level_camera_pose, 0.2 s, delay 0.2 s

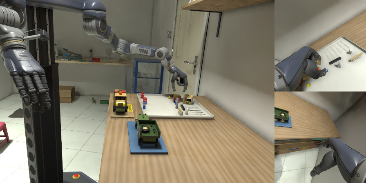R -270 185 520, 0 100 0, 80 0 -60, 96, tips 15 -12 123, 21 106 124, 4 106 125, -13 107 122, -28 104 102. L 264 289 1143, 0 97 -24, -100 0 2, 25, tips 15 -19 124, 15 -75 125, 6 -44 74, -10 -40 66, -22 -40 59. Base. Camera 387, 2 27 96, 100 -6 0
R433546380500600500580500440096t500500500i500500500m500500500r500500500l500500500 L566572536500597476400500502025t500500500i500500500m500500500r500500500l500500500 B500500500

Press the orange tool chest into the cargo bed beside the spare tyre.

L566583547502597474401500490025
